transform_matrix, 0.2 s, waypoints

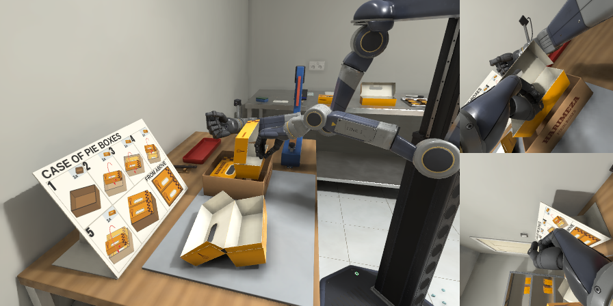R 596 -357 268, 49 72 49, 87 -43 -23, 0, tips 35 65 102, 20 42 64, 6 40 64, -10 37 59, -22 37 55. L 445 -265 134, 24 -22 -95, -41 86 -30, 0, tips 20 -43 123, 23 -56 125, 6 -49 125, -11 -44 119, -28 -51 109. Base. Camera 918 470 514, -39 -84 -39, -90 43 -2
right matrix: -0.044 0.872 0.488 0.596 -0.544 -0.431 0.720 -0.357 0.838 -0.234 0.493 0.268; gripper: 0.000; thumb: 0.035 0.065 0.102; index: 0.020 0.042 0.064; middle: 0.006 0.040 0.064; ring: -0.010 0.037 0.059; little: -0.022 0.037 0.055
left matrix: -0.882 -0.407 0.239 0.445 -0.457 0.862 -0.219 -0.265 -0.117 -0.303 -0.946 0.134; gripper: 0.000; thumb: 0.020 -0.043 0.123; index: 0.023 -0.056 0.125; middle: 0.006 -0.049 0.125; ring: -0.011 -0.044 0.119; little: -0.028 -0.051 0.109
base: 0.000 0.000 0.000

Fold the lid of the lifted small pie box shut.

right matrix: -0.043 0.872 0.488 0.597 -0.543 -0.431 0.721 -0.358 0.839 -0.234 0.492 0.248; ring: -0.010 0.037 0.058
left matrix: -0.882 -0.406 0.240 0.444 -0.457 0.862 -0.219 -0.265 -0.117 -0.303 -0.946 0.123; thumb: 0.009 -0.071 0.107; index: 0.019 -0.036 0.115; middle: 0.005 -0.038 0.118; ring: -0.011 -0.043 0.118
